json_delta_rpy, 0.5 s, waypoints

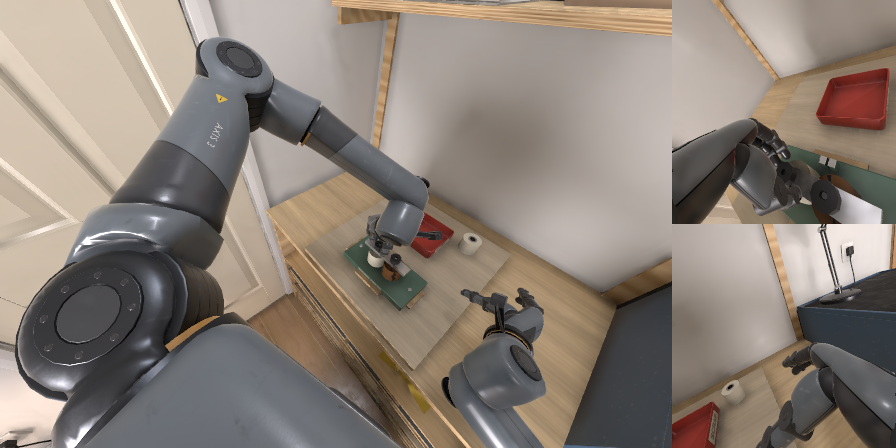R 495 -133 165, 71 39 -58, 48 -87 0, 96, tips 17 -13 122, 29 106 123, 6 107 125, -13 40 67. L 518 149 128, -1 0 -100, -81 -59 1, 38, tips 18 -19 123, 26 -74 125, 6 -74 124, -13 -40 67. Base. Camera 117 42 639, 57 37 -73, 55 -84 0

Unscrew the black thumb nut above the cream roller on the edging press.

{"right": {"position": {"x": 1.4, "y": -7.6, "z": 0.9}, "rotation": {"roll": -0.2, "pitch": 0.0, "yaw": -0.1}, "thumb": {"thumb_x": 0.0, "thumb_y": 0.3, "thumb_z": 0.1}, "index": {"index_x": 0.0, "index_y": -0.1, "index_z": 0.0}, "middle": {"middle_x": 0.0, "middle_y": -0.1, "middle_z": 0.0}, "ring": {"ring_x": 0.1, "ring_y": 0.0, "ring_z": -0.1}}, "left": {"position": {"x": -0.5, "y": 1.1, "z": 0.2}, "rotation": {"roll": -0.5, "pitch": -0.1, "yaw": -54.8}, "thumb": {"thumb_x": 0.2, "thumb_y": 0.3, "thumb_z": 0.6}, "index": {"index_x": 0.5, "index_y": -0.1, "index_z": 0.0}, "middle": {"middle_x": 0.0, "middle_y": 0.1, "middle_z": 0.5}, "ring": {"ring_x": 0.0, "ring_y": 0.0, "ring_z": -0.1}}}
